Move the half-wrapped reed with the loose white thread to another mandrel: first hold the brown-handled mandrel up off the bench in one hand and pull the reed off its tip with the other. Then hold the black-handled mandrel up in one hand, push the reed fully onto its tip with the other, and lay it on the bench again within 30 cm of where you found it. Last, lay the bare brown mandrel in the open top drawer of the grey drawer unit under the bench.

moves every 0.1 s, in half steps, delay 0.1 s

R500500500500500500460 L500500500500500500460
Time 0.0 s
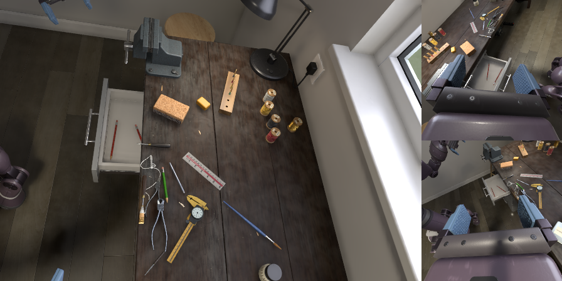C557 R465638268519533592598505478094e393682213 L442666437555536424418539458094e342691464

R504506505498500495460 L504502493502500501460
R512514511495502488460 L512506482503502504460
R526528523493502476460 L527512460506504506460
R541542534487504461460 L544518437509506509460
R554560546482506446471 L556524415511506513466
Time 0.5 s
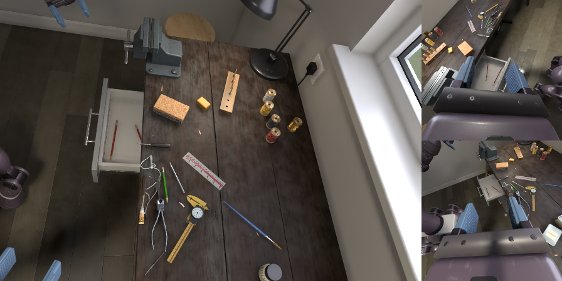C557 R469644272526535590597488477047e394685216 L447668430551540424415537462048e347690466

R565572556480508434500 L566528402515508515500e594486529
R570578564478506428500 L570530395516508516500e613484524
R573580566475508425500 L574530392516508516500
R573576566475508425500 L574528392515508518500
R572578565475508425500 L571530393515508518500
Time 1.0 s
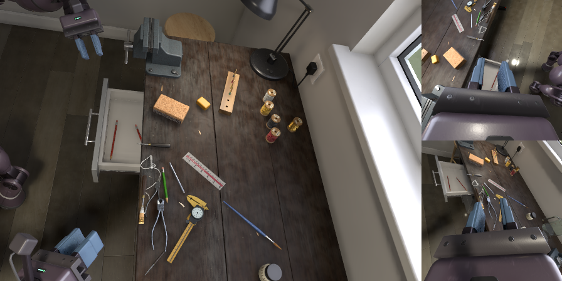C557 R487662288551528581570431480032e393697230 L464675403539556427408529473029e376686471

R573578566475508425500e496550578 L574530392516508516500e645484478
R572578565475508425500 L574530392516510516500e646492460
R565570561477508430500 L574528392516510516500
R558560553481508439500 L573530394515508518500
R542546539487506454500 L572528391515508518500
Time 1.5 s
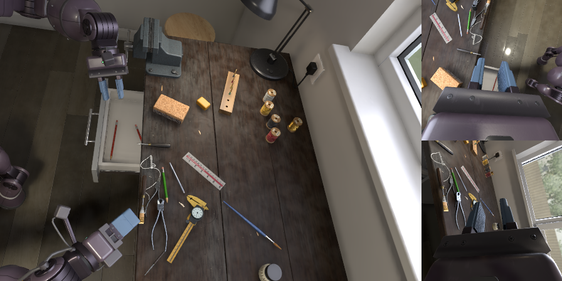C557 R505681304568505573511401497032e394707248 L484684373523572434403517484029e411682461

R528532527491504467500 L574528392514508517500
R516518513495502481500 L574528392515510515500
L572530391516508516500
R502500501 L569526396515508515500
L561524406513508514500
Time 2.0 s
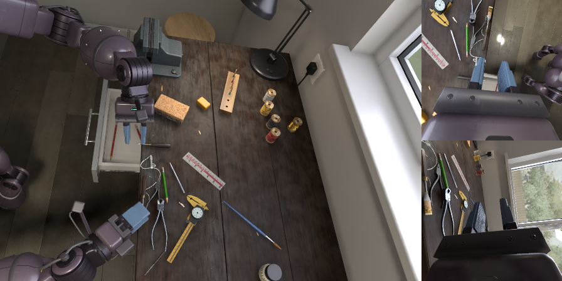C557 R508685307569500572500400500032e394708253 L500691349509581443400506493029e438680435

L546518429510506510500
R500500500 L532512451508504507500
L517508473504502505500
hold
L502502497
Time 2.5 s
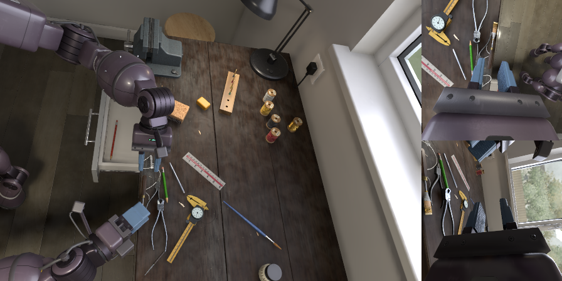C557 R508685307569500572500400500032e395708253 L507694338502585447400500496029e447677421

hold
hold
R500500500 L499508497
L500518496
L499534490
L499548486
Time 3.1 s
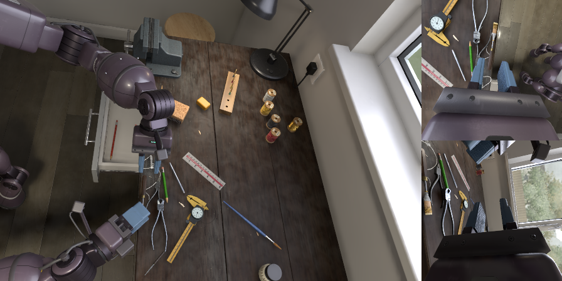C557 R508685307569500572500400500032e395708253 L507697337502585447400500496029e446679420

L496562482
L497568480
L497568480
L497560485
L499546490
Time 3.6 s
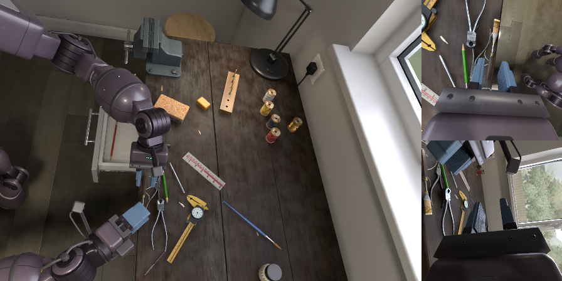C557 R508685307569500572500400500032e395708253 L506713332502585447400500496029e443685415

L500534496
L501524498
L500518500
L500510500
L500506500
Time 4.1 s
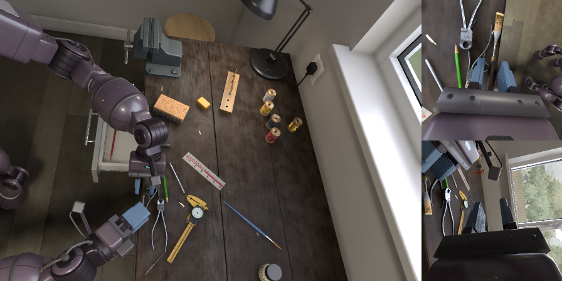C557 R508685307569500572500400500032e395708253 L506719332502585447400500496029e442687414

hold
hold
hold
L500500500500500500472
hold
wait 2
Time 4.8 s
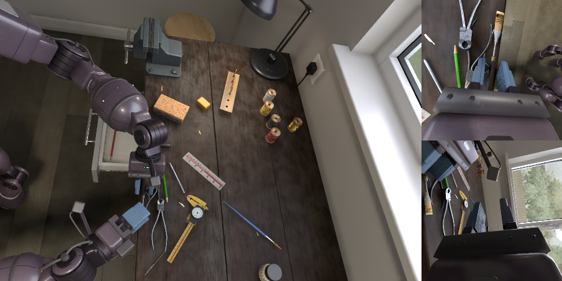C557 R508685307569500572500400500032e395708253 L506719332502585447400500496013e442687414

hold
hold
L500498500
R502500505 L500490500
R502500513 L500480500
R503500524 L501462507
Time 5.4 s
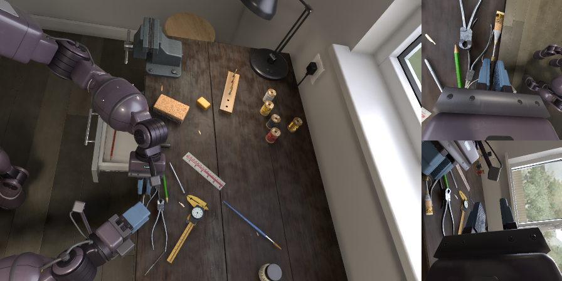C557 R508685308569500572500400500032e395708253 L506717332502585447400500496012e442687414

R505502532 L504446518500504500500
R506502542 L510428540500508500500
R508502548e511500534 L515420559500510500500
R506502551 L519416581500514500500
R506500551 L523418595500518500500
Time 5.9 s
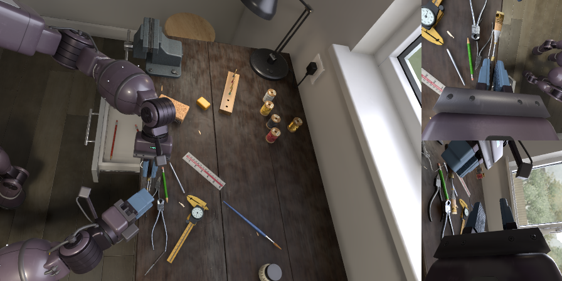C557 R510685318569500573500400500032e398707260 L509700343499585447400500503012e445679422

R507502550 L523424595499518502500e513448551
R507502550 L521434582499516502500
R507502545 L516452562500510500500
R505500540 L510470540500506500500
R503500527 L504486518500504500500
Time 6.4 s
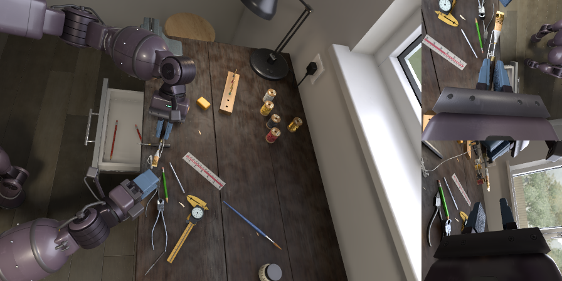C557 R512685331569500572500400500032e401707267 L514685362492585447401500515012e447669431

R502500517
R502500508 L500500500
hold
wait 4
R500498504
R501498510
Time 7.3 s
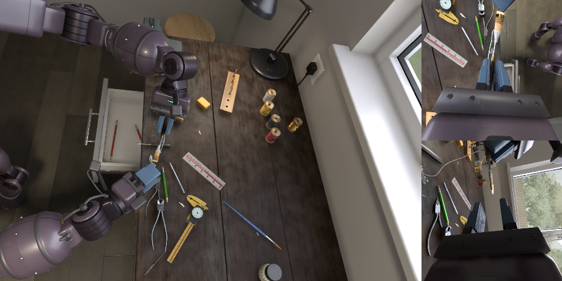C557 R512685333569500572500400500032e401706268 L514685362492585447401500515012e448669431

R504494521
R507494529
R507494536
R507496541e508494534
R507498541
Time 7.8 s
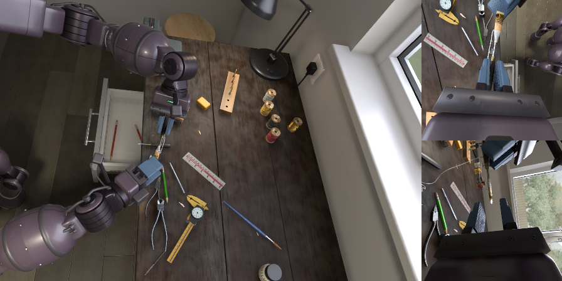C557 R513684339569500572500400500032e404705273 L514685362492585448401500515012e448669431

R505500537
R503500527
R504498518
hold
R501500503
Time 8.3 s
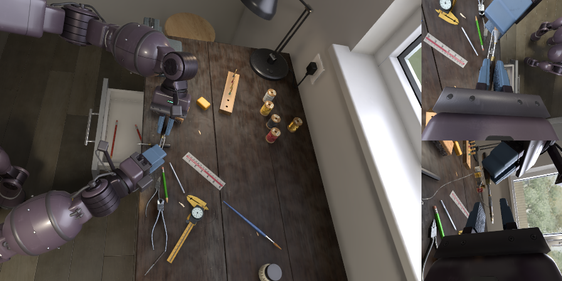C557 R515684346569500572500400500032e406704278 L514685362492585447401500515012e447669431

hold
R500502500500500500493
hold
hold
hold
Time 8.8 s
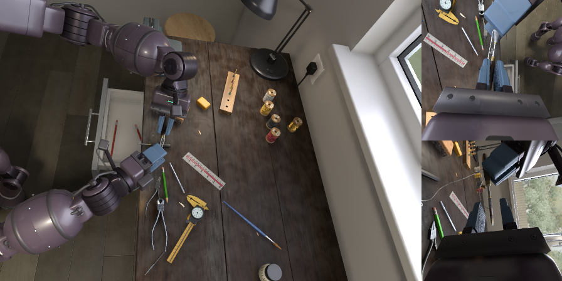C557 R515684347569500572500400500025e406704278 L514685362492585447401500515012e447669431

R500500500500500500493
hold
R500500500500500500493
hold
R500500500500500500496
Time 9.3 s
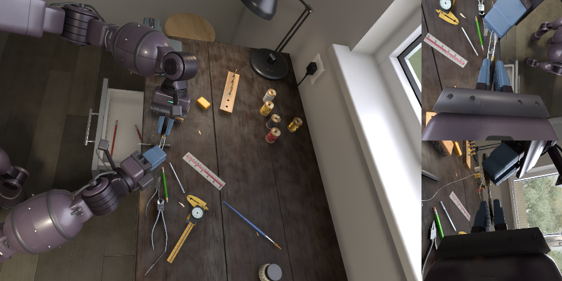C557 R515684347569500572500400500006e406704278 L514685362492585447401500515012e447669431

hold
R500498500500500500497
hold
hold
R500500500500500500504
hold
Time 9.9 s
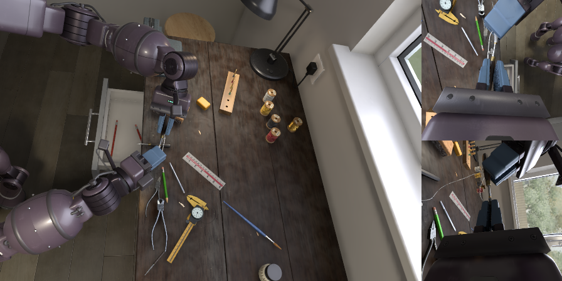C557 R515684347569500572500400500004e406704278 L514685362492585447401500515012e448669431

hold
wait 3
R499500497
R499500493
R498500487
R497500480
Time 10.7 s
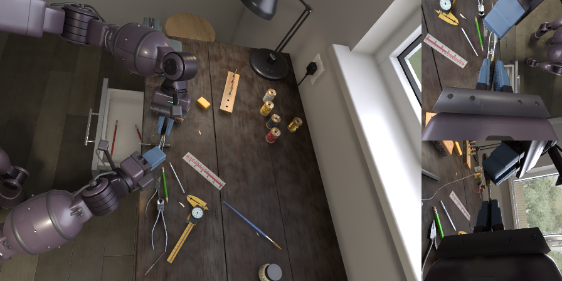C557 R515684346569500573500400500005e405704277 L514685362492584447401500516012e448669431

R497500476
R497500473
R496500482
R499500490
hold
